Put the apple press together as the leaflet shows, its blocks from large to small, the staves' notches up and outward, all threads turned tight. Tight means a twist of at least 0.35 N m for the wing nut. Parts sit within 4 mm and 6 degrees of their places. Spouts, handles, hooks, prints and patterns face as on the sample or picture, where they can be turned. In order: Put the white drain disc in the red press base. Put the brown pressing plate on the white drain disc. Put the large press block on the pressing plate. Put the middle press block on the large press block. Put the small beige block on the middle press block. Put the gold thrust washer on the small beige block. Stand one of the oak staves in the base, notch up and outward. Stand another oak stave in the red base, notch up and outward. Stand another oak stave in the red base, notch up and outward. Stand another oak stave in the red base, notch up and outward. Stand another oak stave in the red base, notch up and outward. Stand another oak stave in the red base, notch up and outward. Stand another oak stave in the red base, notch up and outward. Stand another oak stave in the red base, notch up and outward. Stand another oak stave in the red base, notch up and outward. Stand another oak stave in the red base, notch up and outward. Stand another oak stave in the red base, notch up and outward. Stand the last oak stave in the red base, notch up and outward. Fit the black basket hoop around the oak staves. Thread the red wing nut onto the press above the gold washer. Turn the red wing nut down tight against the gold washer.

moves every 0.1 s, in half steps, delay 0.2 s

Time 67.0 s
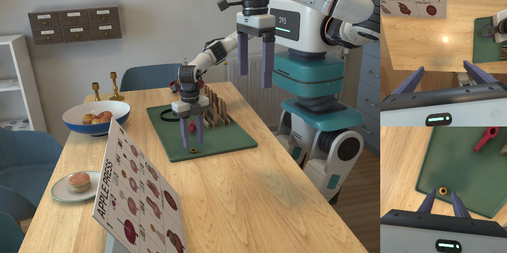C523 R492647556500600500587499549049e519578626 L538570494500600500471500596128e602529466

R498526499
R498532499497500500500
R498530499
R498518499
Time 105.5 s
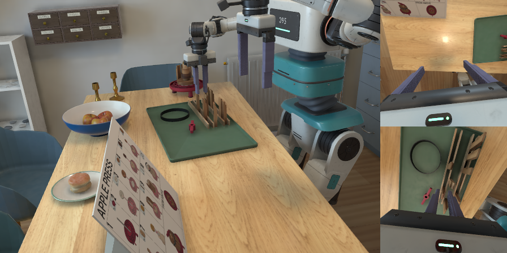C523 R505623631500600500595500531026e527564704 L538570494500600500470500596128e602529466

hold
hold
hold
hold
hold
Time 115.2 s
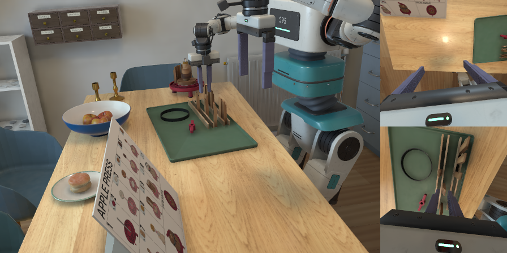C523 R509625641500600501597500524026e534563711 L538570494500600500471500596128e602529466

hold
hold
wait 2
R500510500500502500500
R500524500
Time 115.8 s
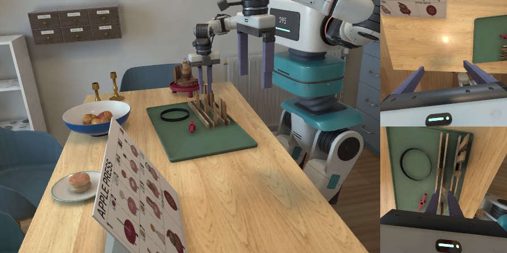C523 R509625641500600501597500523026e534563711 L538570494500600500471500596128e602529466

R500540500498504499500
R500550500497506500500
R500544500499506502500
R500530500500504500500
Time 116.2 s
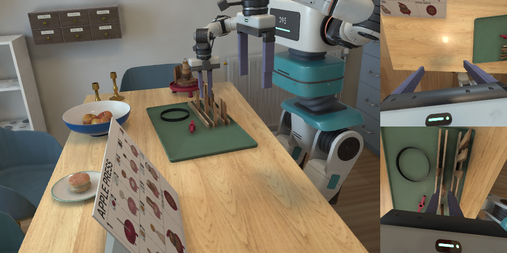C523 R509631641500600500598500521026e534564711 L538570494500600500471500596128e602529466

R498514499
hold
R500500500
R500500500500500500474
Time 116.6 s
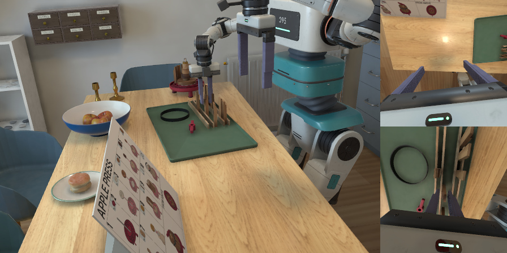C523 R509637641500600500598500519026e535567711 L538570494500600500470500596128e602529466

hold
R500500500
hold
hold
hold
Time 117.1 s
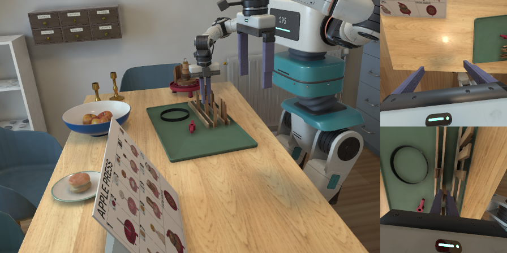C523 R509637641500600500598500519012e535567711 L538570494500600500470500596128e602529466

R500486500
R500468500
R499438504
R499416517
R494416551
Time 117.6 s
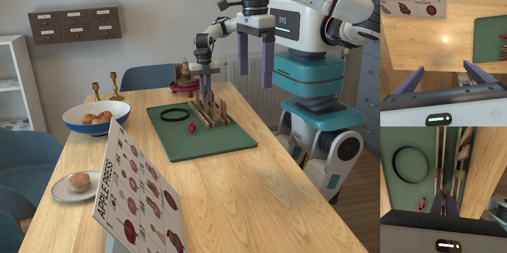C523 R509634641500600500598500519012e535566711 L538570494500600500470500596128e602529466

R488428587
R482446608500498500500
R478460617
R473470620
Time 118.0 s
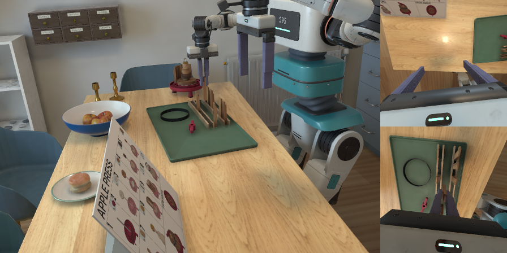C523 R508617651500600500598500519012e541557718 L538570493500600500471500596128e602529466

R468474620
R462476617500498500500
R458478617
R454478616502498501500
